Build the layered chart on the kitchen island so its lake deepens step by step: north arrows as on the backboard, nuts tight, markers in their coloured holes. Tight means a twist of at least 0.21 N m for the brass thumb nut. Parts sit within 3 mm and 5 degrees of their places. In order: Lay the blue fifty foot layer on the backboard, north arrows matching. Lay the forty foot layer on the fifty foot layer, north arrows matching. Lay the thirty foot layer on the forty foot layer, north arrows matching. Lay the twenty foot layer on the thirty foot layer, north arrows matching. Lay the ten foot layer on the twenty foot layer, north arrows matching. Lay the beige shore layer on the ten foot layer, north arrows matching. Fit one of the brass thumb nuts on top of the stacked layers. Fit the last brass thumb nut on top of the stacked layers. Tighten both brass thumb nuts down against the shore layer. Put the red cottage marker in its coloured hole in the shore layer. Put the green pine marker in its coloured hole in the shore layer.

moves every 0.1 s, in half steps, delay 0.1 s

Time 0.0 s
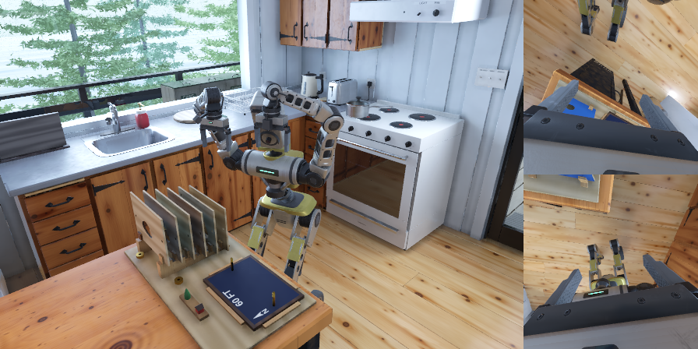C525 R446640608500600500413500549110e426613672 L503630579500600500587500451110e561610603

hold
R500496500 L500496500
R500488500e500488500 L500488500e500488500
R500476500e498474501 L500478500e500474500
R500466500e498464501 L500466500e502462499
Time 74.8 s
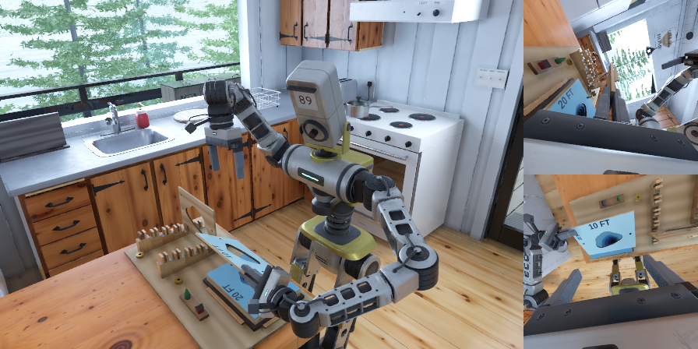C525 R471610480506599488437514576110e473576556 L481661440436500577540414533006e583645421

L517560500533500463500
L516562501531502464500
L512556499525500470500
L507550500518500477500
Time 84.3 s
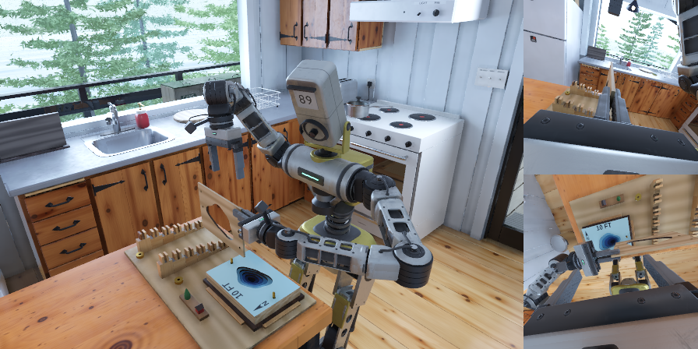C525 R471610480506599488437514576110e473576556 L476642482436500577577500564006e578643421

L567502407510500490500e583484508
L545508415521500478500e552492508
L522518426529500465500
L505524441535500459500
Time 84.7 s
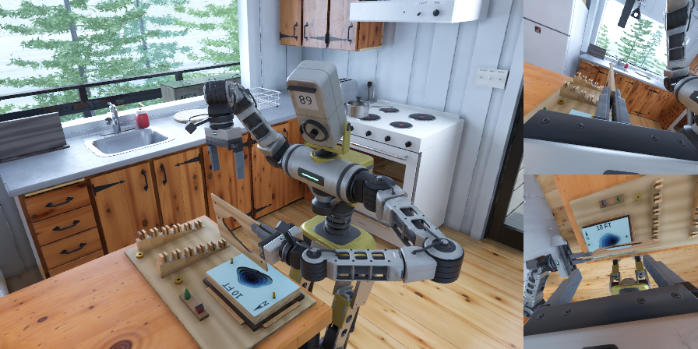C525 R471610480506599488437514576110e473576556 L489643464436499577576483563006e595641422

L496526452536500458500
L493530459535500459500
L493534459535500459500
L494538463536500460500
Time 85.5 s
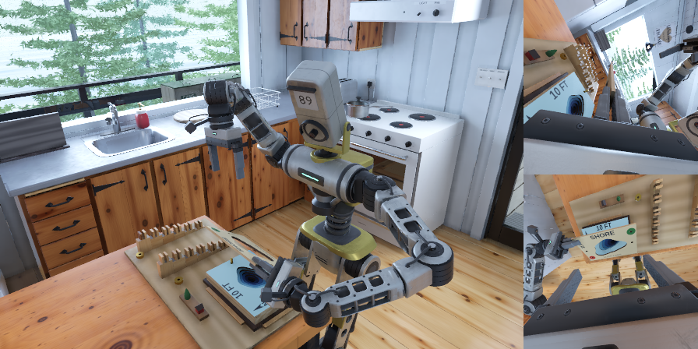C525 R471610480506599488437514576110e473576556 L487659446436500577543417535006e591642421

L496562481533500463500e474516498
L495562482533500463500e473516499
L496560483531500464500
L499556488524500471500
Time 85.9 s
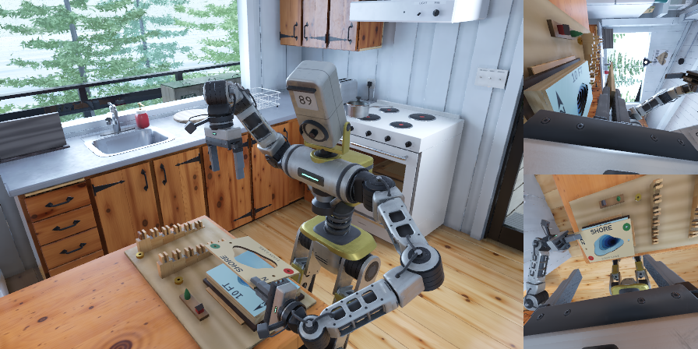C525 R471610480506599488437514576110e473577556 L486672442436499577517402513006e585645421

L500550493517500479500
L498542497511500485500
L497536500508500490500
L500520500
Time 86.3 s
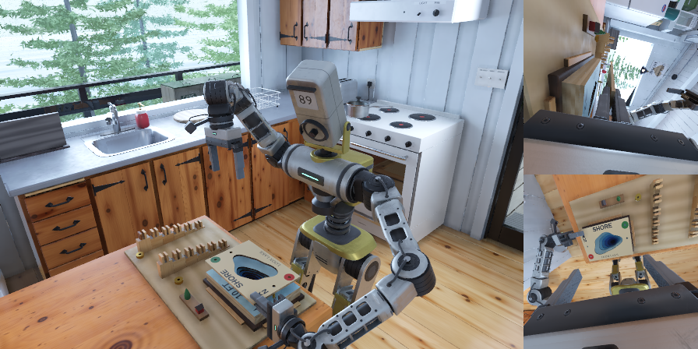C525 R471610480506599488437514576110e473576556 L486683440436500577501400501006e581649422

L500506500502500499500
hold
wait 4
L500502500
L499506498503500500500
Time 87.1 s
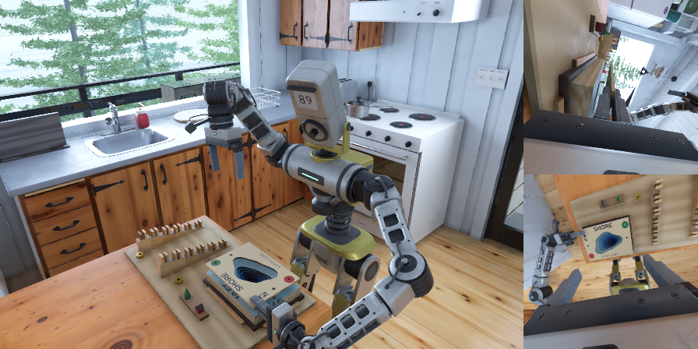C525 R471610480506599488437514576110e473576556 L486685440436500577500400500006e580651422

L499510498
L500510500
L500508500
L500506500
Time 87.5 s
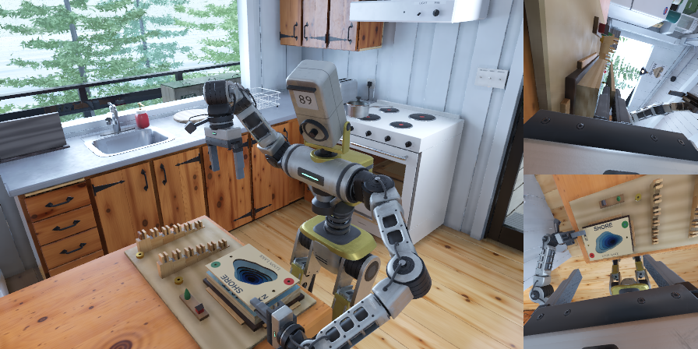C525 R471610480506599488437514576110e473576556 L485687440436499577500400499006e579652422

L500504500
hold
hold
L501500502495500503500
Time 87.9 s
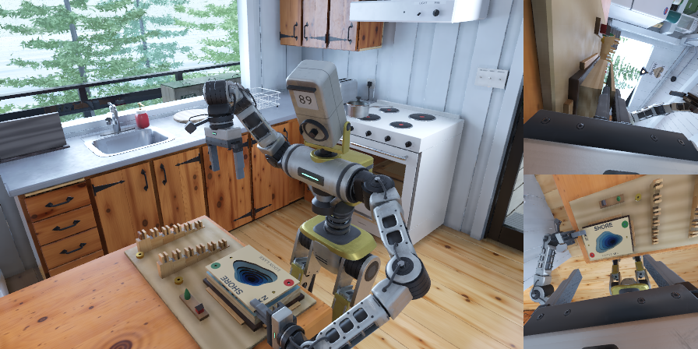C525 R471610480506599488437514576110e473576556 L485688440436499577500400499006e578652422

L501500502493500507500
L500498500495500506500
hold
hold
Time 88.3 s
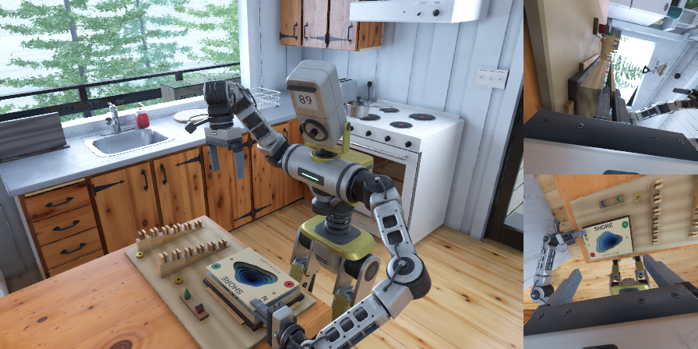C525 R471610480506599488437514576110e473576556 L485688440436501577504400504006e579652422

hold
L500496500505500497510
L500492497510500493508
L508496490
L516498481
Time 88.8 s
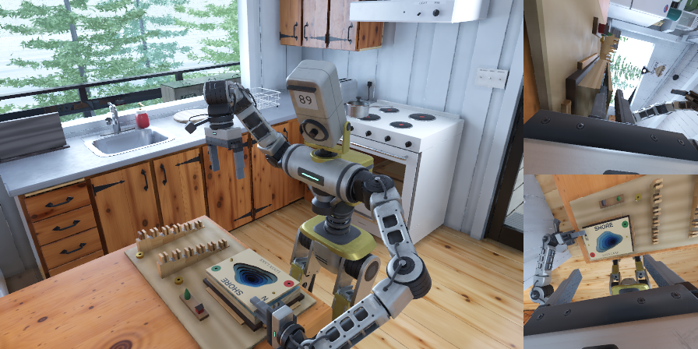C525 R471610480506599488437514576110e473576556 L486687440436500577501400501014e579652422

L522500475
L521500473
L520500476
L518500480
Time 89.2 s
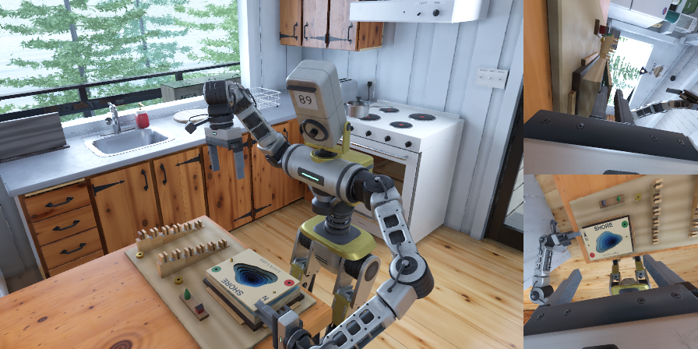C525 R471610480506599488437514576110e473576556 L489687435436499577501400500014e581652422

L511500488
hold
hold
hold
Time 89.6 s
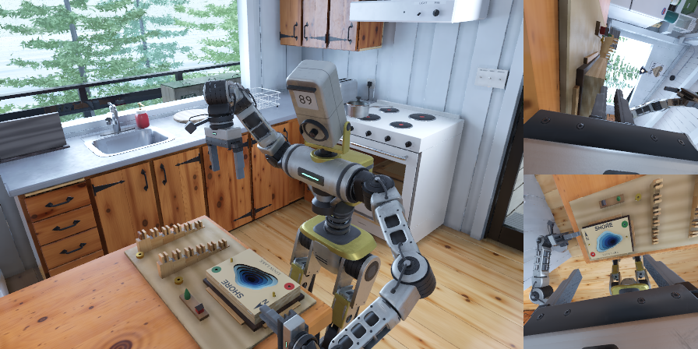C525 R471610480506599488437514576110e473576556 L492687432436499577501400500014e581652422

R480528499501500502460 L500478500501500487528
R460560499504500502460 L500450500502498472500e523446491
R444584500506500501460 L502426499504494456500
R436596499504500502473 L507418495504490443500
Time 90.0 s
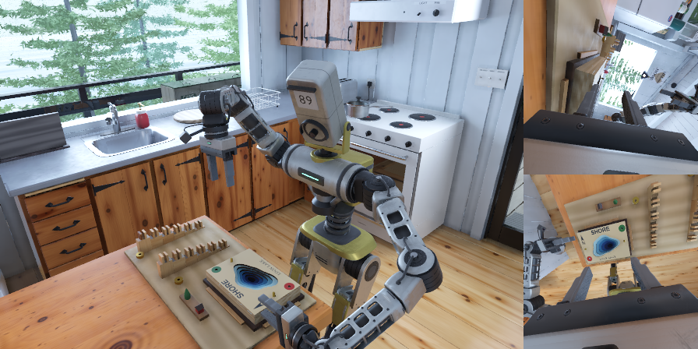C525 R465619480505599490437511577070e470578556 L492680432436508576486401498042e584646421

R433602498504500502500e462532495 L518436490505484438500
R433602498505500504500e465538488 L528464488506478435500
R432602496505500504500e456552486 L537488484504474436500
R432602496505500504500e455558485 L541502481504472439500
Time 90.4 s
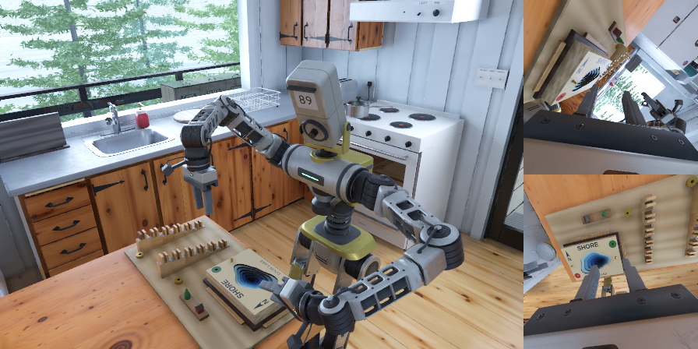C525 R450641479504600493436507577042e462586555 L497668430436536568444418490042e594631422

R430600498505500504500e457564484 L542508480505470438500e532474512
R434600497505500504500e462566480 L546508482504470436500e526486509
R437604497505500504500 L548508481503468437500e520488508
R440600498505500504500e473570479 L547508480502466440500e515490507
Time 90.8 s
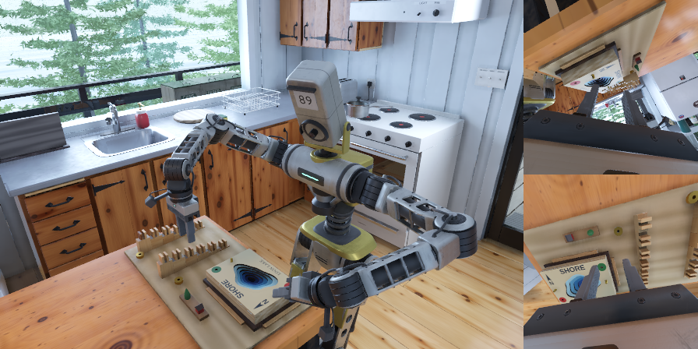C525 R436664479502600498436503577042e452600551 L506669426445563555417451472042e602626424

R453582499 L547510480500460444500e513494505
R467560498501500502500 L548508478495456447500
R484530499501500502500 L550506480491452452500e520496508
R496508501 L548506478488448455500e520500508
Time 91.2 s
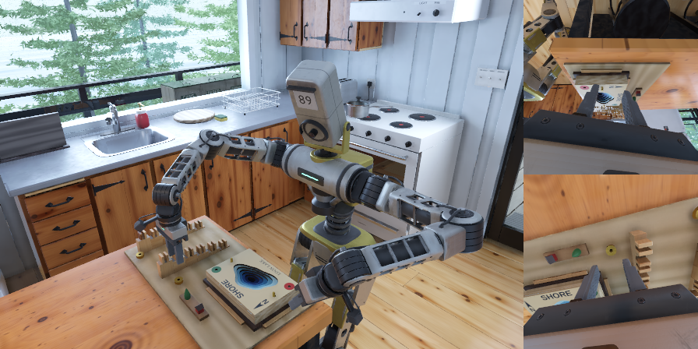C525 R426680479500600500436500577042e448612547 L517671421460583539417485446042e606624426

L547504477486446459500
L547504477484444460500
L548504478484444460500
R502500499 L550504480484446460500
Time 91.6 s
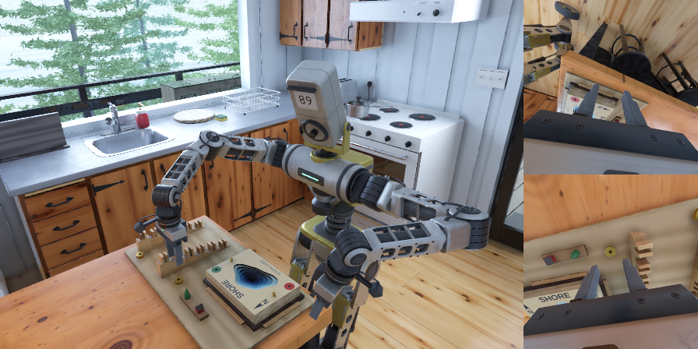C525 R426680479500600500436500577042e448613546 L527672416477596515444500417042e609623428

L548502481485450464500
L540500484488456469500
L523500491492474481500
L508500497
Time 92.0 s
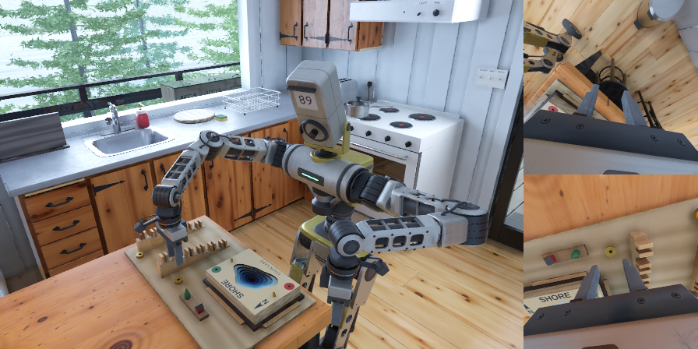C525 R426680479500600500436500577042e448613546 L537672413498600501476500403042e608621428

hold
hold
R498518501
R497540500
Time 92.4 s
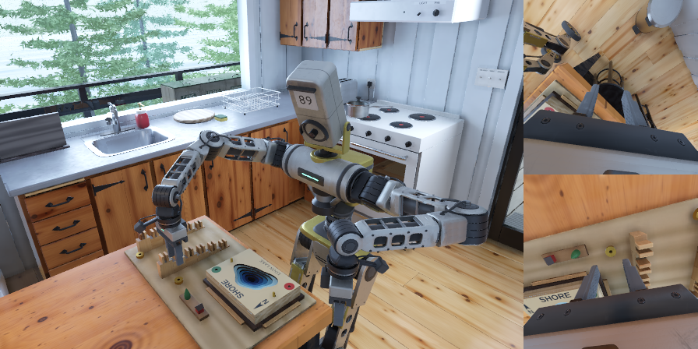C525 R426680478500600500436500577042e448613546 L537672412500600500477500403042e608621428

R497564500
R498574501
R501566502
R500548500e492536499
